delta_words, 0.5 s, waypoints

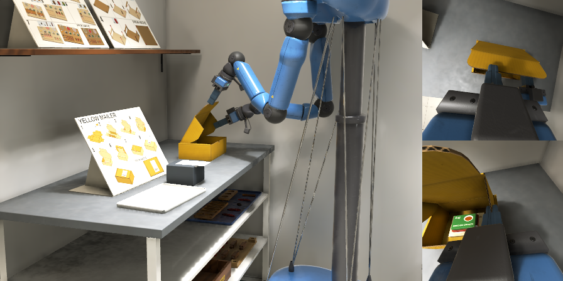R 27 356 2608, -86 43 27, 30 -2 95, 2. L 0 226 2458, -51 85 17, 32 0 95, 0. Base. Camera 492, 0 16 99, 100 0 0

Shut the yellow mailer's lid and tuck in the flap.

R left 1 down 3 away 1 tipright 2 close 2 L right 15 down 32 near 5 tipright 2 B500500500
